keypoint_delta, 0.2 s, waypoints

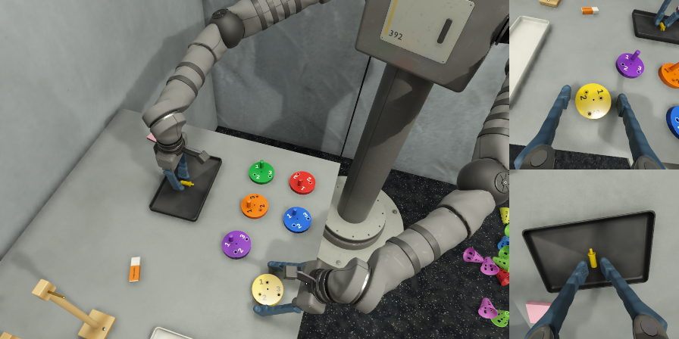R -218 852 591, -2 100 1, -26 0 -97, 25. L 27 848 280, -66 72 22, 31 0 95, 94. Camera 873, -1 80 59, 100 1 0

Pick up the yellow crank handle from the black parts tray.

R500505500500500500500500500 L499506500500500500500500500
